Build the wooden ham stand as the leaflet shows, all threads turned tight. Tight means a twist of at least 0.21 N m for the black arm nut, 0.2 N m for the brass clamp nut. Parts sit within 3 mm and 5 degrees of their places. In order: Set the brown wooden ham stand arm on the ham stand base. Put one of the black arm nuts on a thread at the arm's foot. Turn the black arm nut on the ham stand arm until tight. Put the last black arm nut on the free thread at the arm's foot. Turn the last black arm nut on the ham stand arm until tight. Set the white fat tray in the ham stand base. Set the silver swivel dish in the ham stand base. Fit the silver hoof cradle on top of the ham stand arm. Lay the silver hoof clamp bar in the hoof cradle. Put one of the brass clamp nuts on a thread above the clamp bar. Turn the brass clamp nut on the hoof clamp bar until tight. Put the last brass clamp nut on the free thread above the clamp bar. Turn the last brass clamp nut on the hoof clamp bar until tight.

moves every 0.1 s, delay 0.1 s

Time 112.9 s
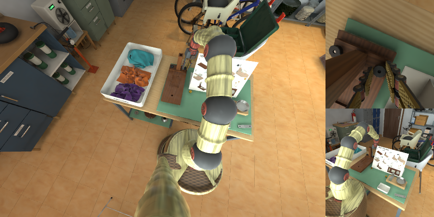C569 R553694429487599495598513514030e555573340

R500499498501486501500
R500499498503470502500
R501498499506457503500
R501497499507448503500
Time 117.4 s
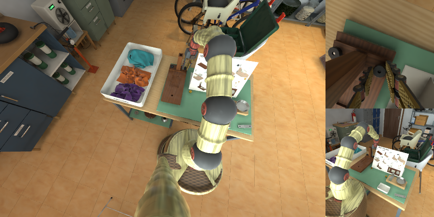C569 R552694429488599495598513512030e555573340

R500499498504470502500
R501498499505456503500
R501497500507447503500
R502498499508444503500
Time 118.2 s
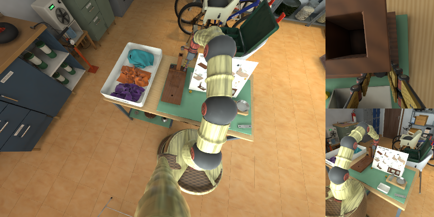C569 R552694429488599494517508598038e555574340

R501499499507443504500
R501498499508443503500
R500498498508443503500
R500498498508443503500
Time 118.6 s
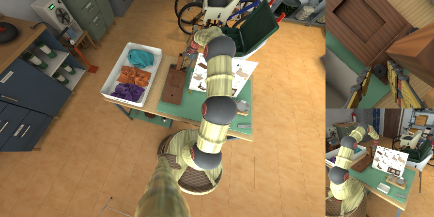C569 R553694429487599494437496577038e555574340

R501498499508444503500
R501497499506452503500
R501498499505463502489
R501498499503479501500
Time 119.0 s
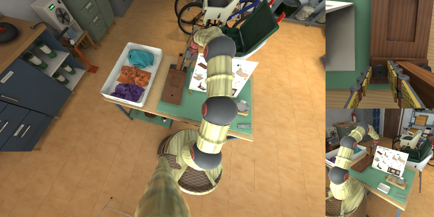C569 R552694429487599494401488507038e555574340

hold
hold
hold
hold
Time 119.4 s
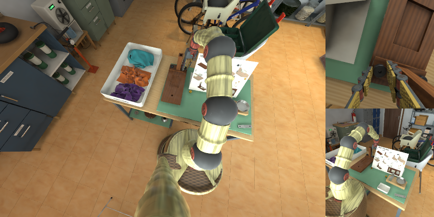C569 R553694429488599494402487488031e555574340

hold
R500499499500500500496
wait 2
R500499499498515500500
R500499499496531499500
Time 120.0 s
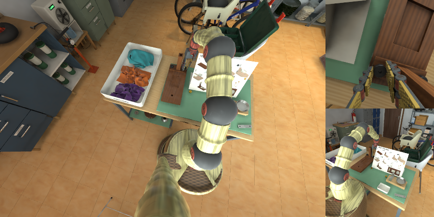C569 R552694429488599494401487491030e555574340

R500499499495544498500
R500499499493552497500
R500499499492556497500
R501499499493557497500
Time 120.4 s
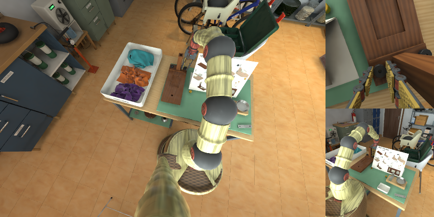C569 R552694429488599494418493557030e555574341

R501498499493557497500
R501498499493557497500
R500498499493558497500
R500498498493558497500
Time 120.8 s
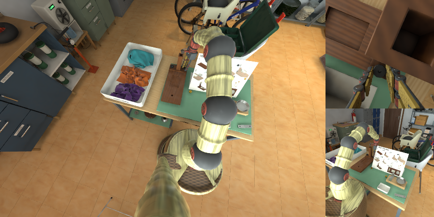C569 R552694429487599494490504599029e555574341

R500498498492557497500
R500498499491557498500
R501498498491557498500
R501499498492556498500
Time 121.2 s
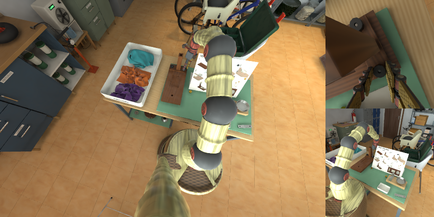C569 R552694429487599495569513571030e555574340

R500499498493548498500
R500499498494537498510
R500498498496521499508
R500498498499505500500
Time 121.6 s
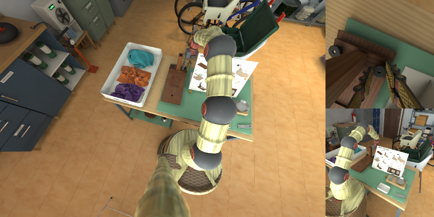C569 R552694429487599495598513514030e555574340

R500498498502486501500
R500498498504470502500
R501498499506456503500
R501498499507447503500
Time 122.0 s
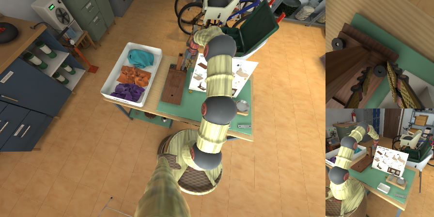C569 R552694429487599495590514541038e555573340

R501499499507444503500
R501498499508443503500
R501498499508443503500
R501498498508443503500
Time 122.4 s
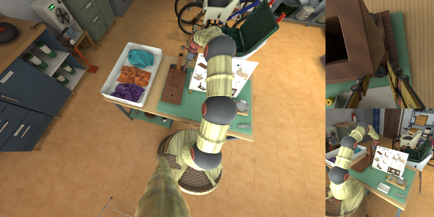C569 R552694429487599495528509596038e555574340

R501498498507443503500
R501498499507443503500
R501498499508443504500
R501499498508443504500
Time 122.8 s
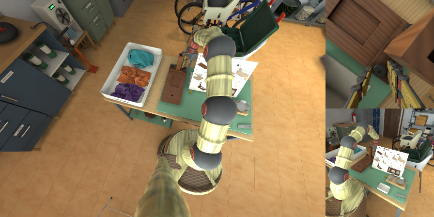C569 R552694429487599494445498584038e555574340

R501498499508443503500
R500498499507444503500
R500498499506452502500
R501498499505463502489
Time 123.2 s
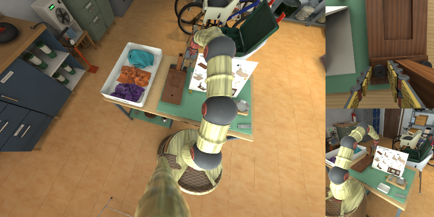C569 R552694429487599494402488515038e555574340

R501498499503479501500
hold
hold
hold
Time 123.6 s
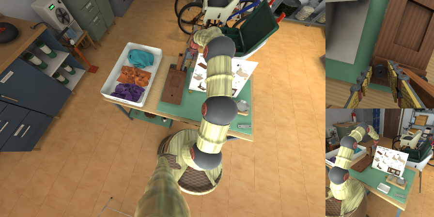C569 R552694429488599494402487488037e555575340

hold
hold
hold
R500498499500500501496
hold
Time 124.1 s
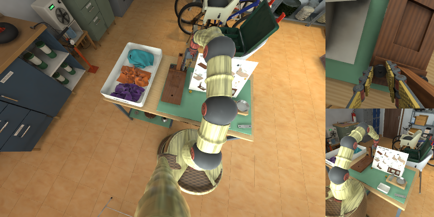C569 R552694429488599494402487488030e555575340

hold
R500498499499515499500
R500498499497531498500
R500498499494544498500
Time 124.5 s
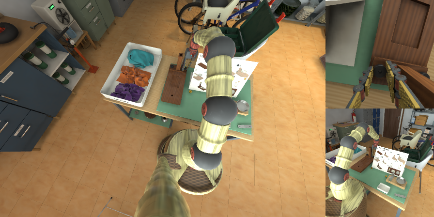C569 R552694429488599495401488503030e555575340

R501497499493553498500
R501497499492556497500
R501497499493557497500
R500497499493557497500
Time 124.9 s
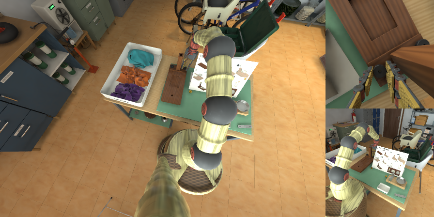C569 R552695429488599494432496573029e555574340

R500497499493557497500
R500498499492557497500
R501498499492557497500
R501498498492557497500
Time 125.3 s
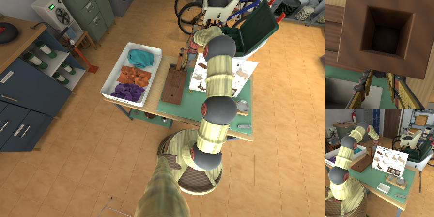C569 R552694429487599495511507599030e555574340

R501499498492558497500
R501499498492558497500
R500499498492556498500
R500499498493548498500
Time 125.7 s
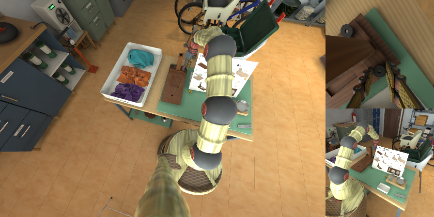C569 R553694429488599495583513554030e555573340

R500499498494537499510
R500499498496521500508
R500499498499505500500
R500499498502486501500
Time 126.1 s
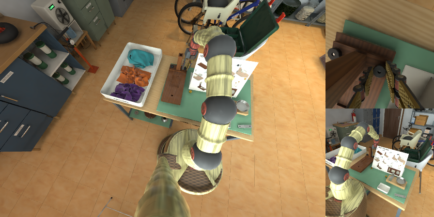C569 R552694429487599495598513512030e555574341

R500499498504470502500
R501498499505456503500
R501497499507447503500
R501498499508444503500
